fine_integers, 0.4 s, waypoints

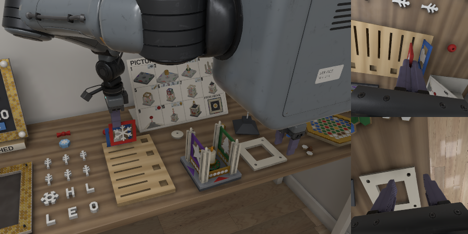R 240 -289 66, 0 0 -100, -100 1 0, 56. L 489 260 151, 1 0 -100, 100 -6 1, 5. Base. Camera -377 420 749, 76 -34 -55, -40 -92 2
24044,-28877,6622,-22059,22341,9,5552,48929,26038,15089,22777,21534,160,488,0,0,0

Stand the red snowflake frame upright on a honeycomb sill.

24014,-28908,6619,-22063,22345,2,5552,40530,17275,23237,22809,21915,465,0,-7,8,-2
